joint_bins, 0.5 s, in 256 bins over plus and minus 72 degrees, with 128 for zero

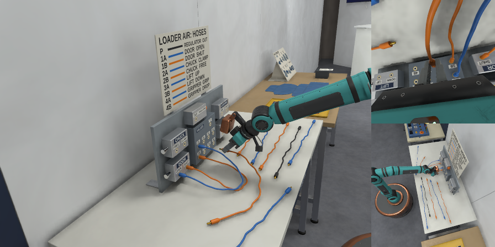R joints -20 -2 115 -14 23 18, 732 225 82, 69 15 -71, -22 98 0, 13. Camera 63 1135 650, 66 -66 -36, -73 -68 -8

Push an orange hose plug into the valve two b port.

128 136 122 127 127 129 0
